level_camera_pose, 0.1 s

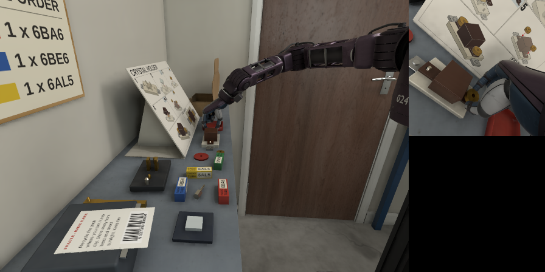R 25 274 758, 0 100 0, -100 0 9, 10, tips 13 23 104, 13 55 105, 6 36 55, -8 34 50, -18 33 45. Base. Camera 310, 0 37 93, 100 0 0
R506568439500600500400500509010t500500500i500500500m500500500r500500500l500500500 B500500500

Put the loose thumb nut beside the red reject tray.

R506566440500600500400500509000t501509498i501491498m500500498r499500499l500501498
